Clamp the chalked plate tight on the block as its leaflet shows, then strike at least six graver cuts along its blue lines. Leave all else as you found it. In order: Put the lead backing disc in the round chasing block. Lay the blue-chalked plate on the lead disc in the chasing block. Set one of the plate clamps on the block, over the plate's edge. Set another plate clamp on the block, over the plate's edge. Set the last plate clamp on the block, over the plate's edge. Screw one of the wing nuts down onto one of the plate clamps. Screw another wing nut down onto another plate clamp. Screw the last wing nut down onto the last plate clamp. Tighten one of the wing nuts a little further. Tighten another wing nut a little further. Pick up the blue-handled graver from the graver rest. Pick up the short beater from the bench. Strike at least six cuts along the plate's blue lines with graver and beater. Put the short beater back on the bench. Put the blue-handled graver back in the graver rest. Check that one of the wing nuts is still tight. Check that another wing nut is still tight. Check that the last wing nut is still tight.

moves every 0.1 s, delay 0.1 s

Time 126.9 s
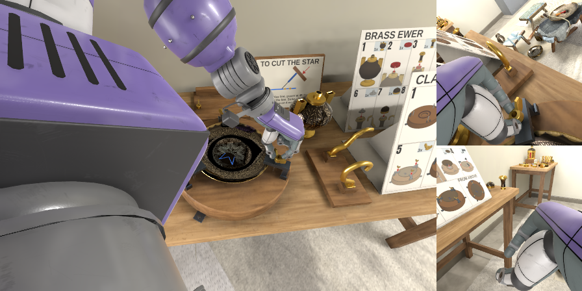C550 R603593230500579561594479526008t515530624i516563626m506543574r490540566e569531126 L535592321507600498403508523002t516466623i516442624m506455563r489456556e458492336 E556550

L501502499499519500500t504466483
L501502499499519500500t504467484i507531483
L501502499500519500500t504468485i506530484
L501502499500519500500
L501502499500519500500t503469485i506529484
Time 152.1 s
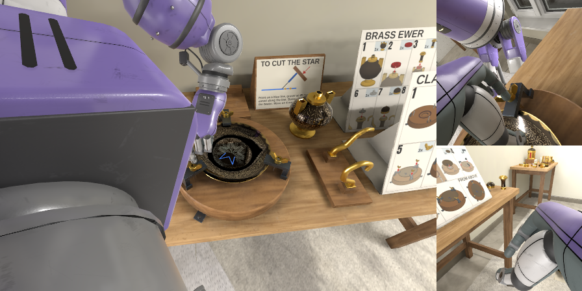C550 R603593230500579561594479526008t515530624i516563626m506543574r490540566e569531126 L488590325500600499529501596029t515482624i516419626m507457574r490460566e444496335 E556550

L503500487501491500500i499504500
L497500485500492500500
L492500485500492500500i498497500
L487500488500491500500
L483500493500491500500i499494500
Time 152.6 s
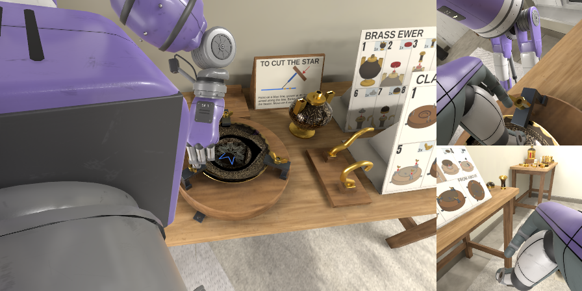C550 R603593230500579561594479526008t515530624i516563626m506543574r490540566e569531126 L487590318499600500513500599024t515481624i515429625m507457574r490460566e441495333 E556550

L482501497500492500500i500494501
L488501499500495500500i500495501
hold
L499500501
hold
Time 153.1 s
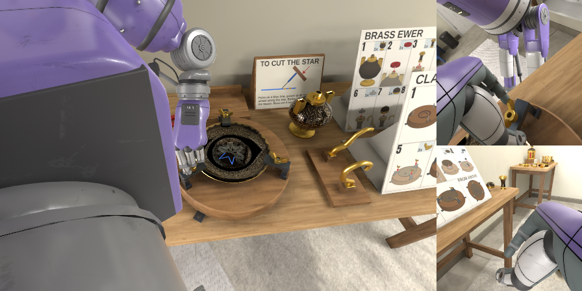C550 R603593230500579561594479526008t515530624i516563626m506543574r490540566e569531126 L482590317500600500503500600028t515481624i514421626m507457574r490460566e436491329 E556550

L498500502500500500500i501502499
L493500505500496500500
L489500510500493500500i502504499
L491500513500492500500
L495500515500491500500i501505500
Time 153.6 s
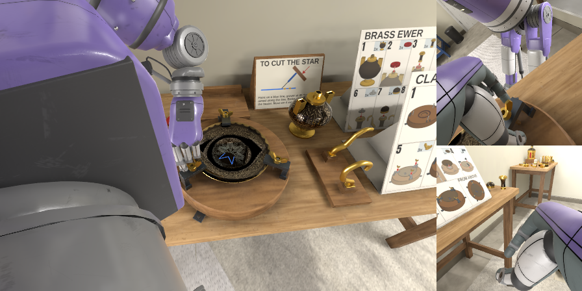C550 R603593230500579561594479526008t515530624i516563626m506543574r490540566e569531126 L479590320500600500496500600028t515482624i515421625m507457574r490460566e434490328 E556550

L501500515500491500500i501506500
L506500514500491500500
L511501509500491500500i500507500
L513501504500491500500
L514500497500491500500
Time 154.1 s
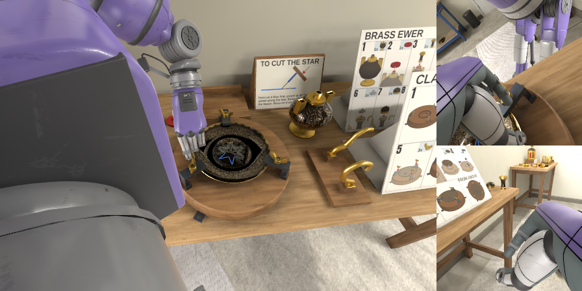C550 R603593230500579561594479526008t515530624i516563626m506543574r490540566e569531126 L481590326500600500479500598025t515482624i516427625m507457574r490460566e433492328 E556550

L512500492500491500500i499500500
L508500488500491500500
L504500485500491500500i498496500
L498500483500491500500i498494500
L492500483500491500500i498493500
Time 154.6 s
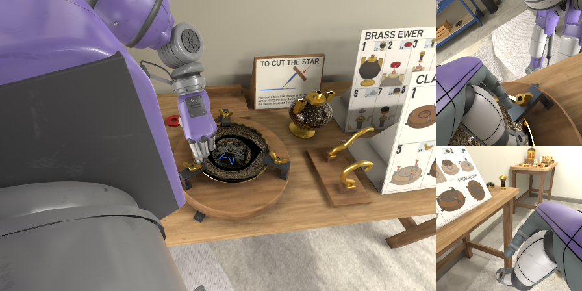C550 R603593230500579561594479526008t515530624i516563626m506543574r490540566e569531126 L485590320499600500463500593022t515481624i515431625m507457574r490460566e433490327 E556550

L487500487500491500500i499492501
L483501491500492500500i500493501
L482501497500492500500i500495500
L482500503500492500500i501498500
L485500508500491500500i502501500
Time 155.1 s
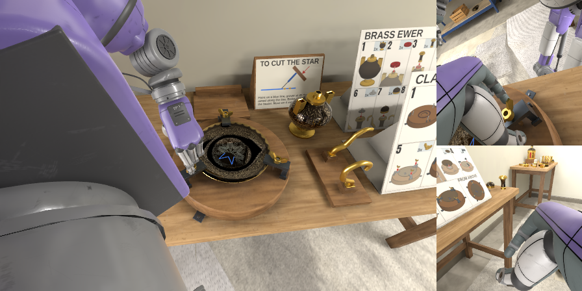C550 R603593230500579561594479526008t515530624i516563626m506543574r490540566e569531126 L478590316500600500448500585028t515481624i513419625m507457574r490460566e428485321 E556550

L490500513500491500500i502504500
L496500515500492500500i502507500
L501500515500492500500i501508500
L507501512500491500500i500509500
L512501509500491500500i499508499
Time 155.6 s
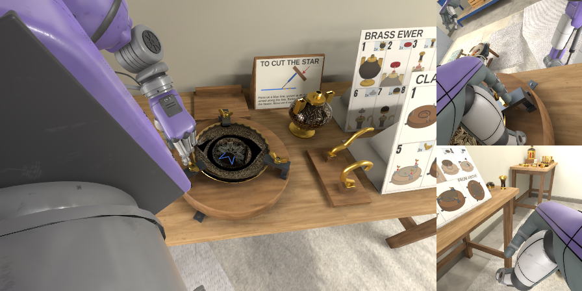C550 R603593230500579561594479526008t515530624i516563626m506543574r490540566e569531126 L475590322500600499435501576028t515482624i516422626m507457574r490460566e425485318 E556550

L514500504501491500500i499505499
L515500498501490500500
L512500491500491500500i499498500
L509500486500491500500i498496501
L504500483500491500500i498494501
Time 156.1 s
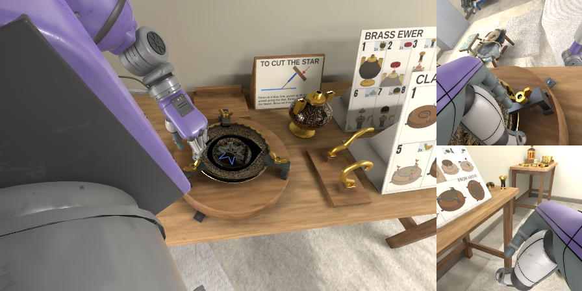C550 R603593230500579561594479526008t515530624i516563626m506543574r490540566e569531126 L481590321500600500423500563023t515482624i516431624m507457574r490460566e426484318 E556550

L499501482500491500500i499493501
L493501483500491500500i499492501
L488500485499491500500i500493501
L485500490499492500500i501496500
L483500496500492500500
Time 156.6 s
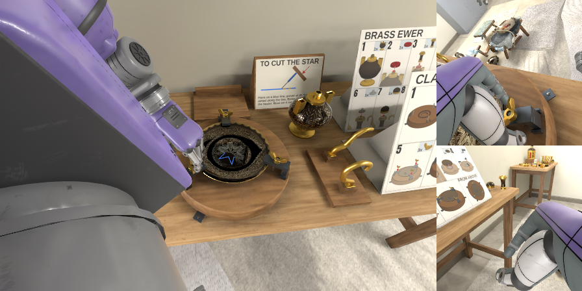C550 R603593230500579561594479526008t515530624i516563626m506543574r490540566e569531126 L478590313500600499413500549028t515481624i513421626m507457574r490460566e422481313 E556550

L484500503500491500500i502502500
L486500506500492500500i502505500
L492500506500496500500i501507500
Li500509500
Li500509499
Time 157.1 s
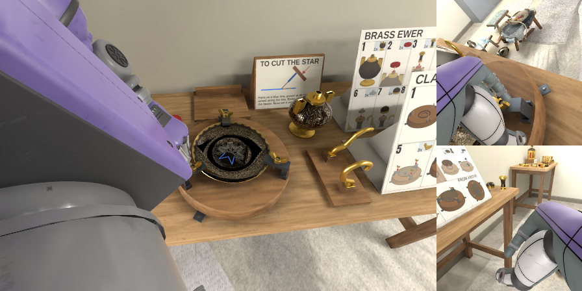C550 R603593230500579561594479526008t515530624i516563626m506543574r490540566e569531126 L472590315500600499408501538029t515482624i516419626m507457574r490460566e417481307 E556550

Li500508499
Li500507499
L499500501500501500500
L500500503500506500500
L500500506500511500500
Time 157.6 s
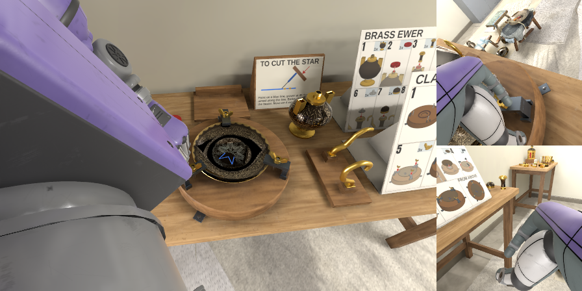C550 R603593230500579561594479526008t515530624i516563626m506543574r490540566e569531126 L472590315500600500408500540025t515482624i516427625m507457574r490460566e418481307 E556550

L501501507500514500500i499502500
L501500507500514500500i499501500
L501500506500513500500i499500500
L502500506500513500500
L503500505500513500500i499500500
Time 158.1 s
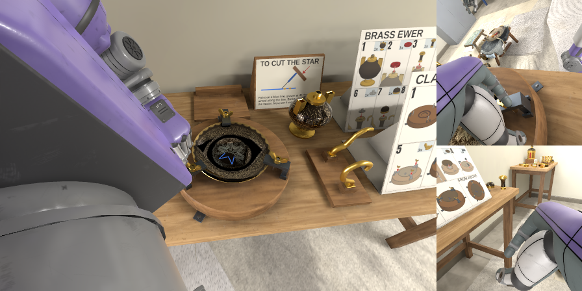C550 R603593230500579561594479526008t515530624i516563626m506543574r490540566e569531126 L473590318500600499421501561025t515482624i515427625m507457574r490460566e421482312 E556550

L502500506501513500500e504506509
L503500506501513500500i500499500e503506509
L503501505500513500500i500499500
L503501505500512501500
L504500505500513500500
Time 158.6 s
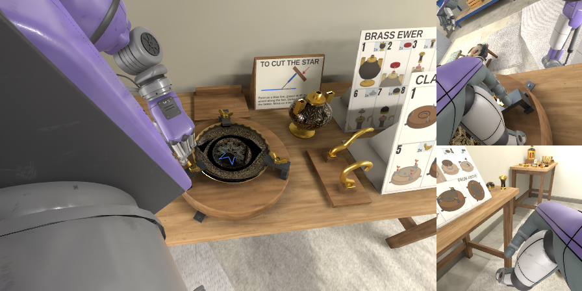C550 R603593230500579561594479526008t515530624i516563626m506543574r490540566e569531126 L474591321500600500439500579025t515482624i515426625m507457574r490460566e424485317 E556550

L504500505500513500500i500499500
L504500504500513500500
L505500504500513500500
L505500504500513500500
L505500504500512500500i499500500
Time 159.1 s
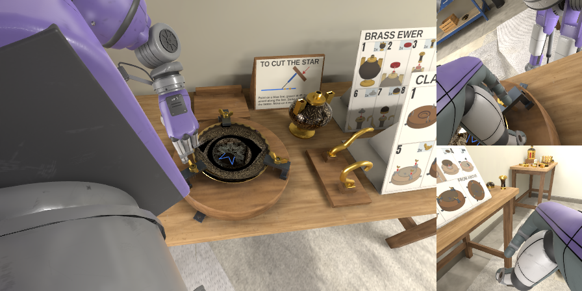C550 R603593230500579561594479526008t515530624i516563626m506543574r490540566e569531126 L476591323500600500460500592026t515482624i515425625m507457574r490460566e427488323 E556550

L505500503500512500500
L505500503500513500500
L506500503500513500500
L506500503500513500500
L506500502500512500500
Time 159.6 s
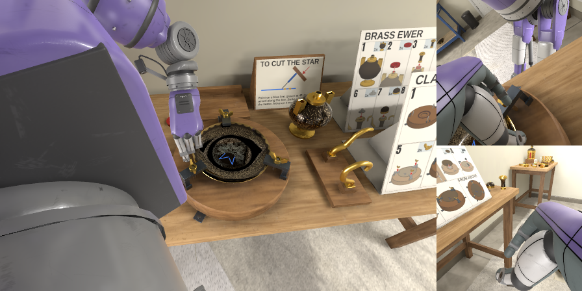C550 R603593230500579561594479526008t515530624i516563626m506543574r490540566e569531126 L479591325500600500484500599026t515481624i515425625m507457574r490460566e430493327 E556550

L506500502500512500500
L506500502500513500500
L506500501500512500500
L506500501500512500500
L506500500500513500500e504512507
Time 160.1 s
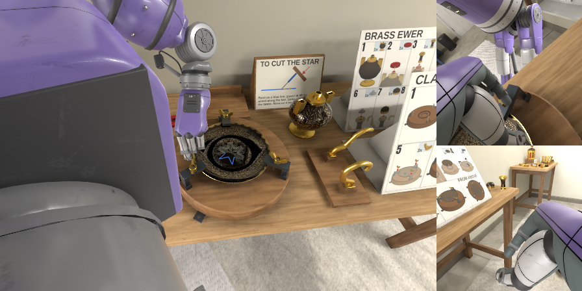C550 R603593230500579561594479526008t515530624i516563626m506543574r490540566e569531126 L482590326500600500507500600026t515481624i515424625m507457574r490460566e434497331 E556550

L506500500500513500500
L506500500500512500500
L506500500500512500500
L507501499500512500500
L507501499500512500500
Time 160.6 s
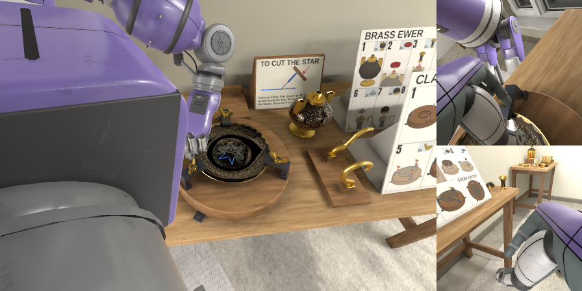C550 R603593230500579561594479526008t515530624i516563626m506543574r490540566e569531126 L485590326500600500531500595026t515481624i515424625m507457574r490460566e437502335 E556550

L506500499500509500500
L506500500500504500500
L506500501
L506500502i500501500
L505500502
